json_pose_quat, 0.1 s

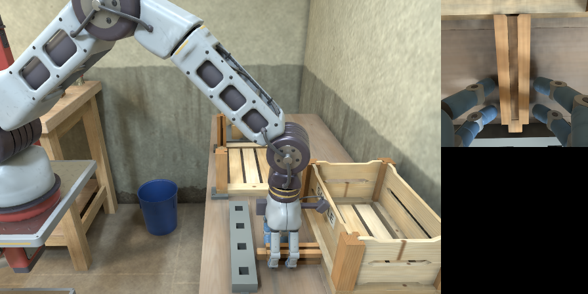R 914 -140 17, 0 -1 -100, 0 -100 1, 44, tips 19 -30 146, 18 30 147, -18 30 146, -18 -30 146. Base. Camera 798 -627 522, -1 89 -46, 100 0 -1
{"arm": {"position": [0.914, -0.140, 0.017], "rotation": [0.004, 1.000, 0.002, 0.000], "gripper": 0.044, "thumb": [0.019, -0.030, 0.146], "index": [0.018, 0.030, 0.147], "middle": [-0.018, 0.030, 0.146], "ring": [-0.018, -0.030, 0.146]}, "base": [0.000, 0.000, 0.000]}

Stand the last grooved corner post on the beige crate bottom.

{"arm": {"position": [0.914, -0.141, 0.012], "rotation": [0.004, 1.000, 0.002, 0.001], "index": [0.018, 0.031, 0.147], "ring": [-0.018, -0.029, 0.146]}}
